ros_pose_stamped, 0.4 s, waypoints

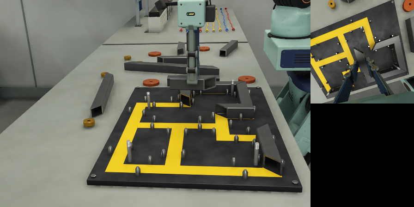R 350 425 976, 1 0 -100, -8 -100 0, 29. Base. Camera 324 1313 1251, 13 -92 -37, -99 -12 -5
pose: {position: {x: 0.3500, y: 0.4247, z: 0.9755}, orientation: {x: 0.999, y: -0.041, z: 0.003, w: 0.001}}
gripper: {position: 0.0294}
base: {forward: 0.0000, left: 0.0000, turn_left: 0.000}

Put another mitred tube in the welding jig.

pose: {position: {x: 0.2422, y: 0.5507, z: 0.9586}, orientation: {x: 1.000, y: -0.004, z: 0.004, w: -0.002}}
gripper: {position: 0.0000}
base: {forward: 0.0000, left: 0.0002, turn_left: 0.000}
